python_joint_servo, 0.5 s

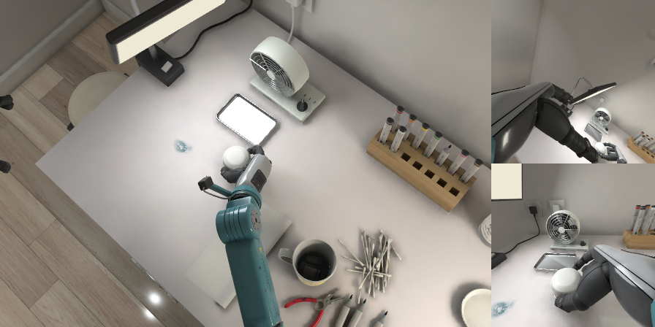R joints 24 11 -8 97 -7 -57 82, 630 -252 800, 56 41 -72, 59 -81 0, 37, tips 17 11 124, 16 81 125, 6 44 63. L joints 68 32 -24 114 62 -77 85, 556 87 1156, 8 -88 -48, -99 -13 6, 96, tips 15 12 123, 21 -106 124, 4 -106 125. Torso joints 249. Camera 175 -319 1864, 39 5 -92, -5 -100 -7
right.servo_j([0.416, 0.196, -0.147, 1.692, -0.124, -0.998, 1.438])
right.gripper.move(0.037)
right.move_thumb(0.017, 0.011, 0.124)
right.move_index(0.016, 0.081, 0.125)
right.move_middle(0.006, 0.044, 0.063)
left.servo_j([1.184, 0.556, -0.425, 1.989, 1.075, -1.350, 1.480])
left.gripper.move(0.096)
left.move_thumb(0.015, 0.012, 0.123)
left.move_index(0.021, -0.106, 0.124)
left.move_middle(0.004, -0.106, 0.125)
torso.move(0.249)

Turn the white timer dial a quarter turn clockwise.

right.servo_j([0.503, 0.149, -0.349, 1.611, -0.504, -1.281, 1.954])
right.gripper.move(0.022)
right.move_thumb(0.015, 0.027, 0.123)
right.move_index(0.016, 0.065, 0.123)
left.servo_j([1.185, 0.555, -0.426, 1.986, 1.075, -1.349, 1.479])
